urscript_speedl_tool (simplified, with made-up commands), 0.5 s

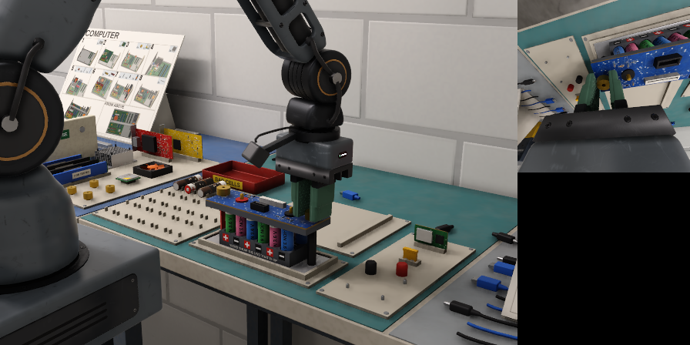R 73 316 870, -1 100 0, -73 0 68, 19. Base. Camera 1213, 0 29 96, 100 1 0

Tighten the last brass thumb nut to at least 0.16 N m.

speedl(in_tool([0.000, 0.000, 0.000, 0.00, 0.00, -1.97]), a=5)
rq_move(162)
set_base([0.000, 0.000, 0.000])
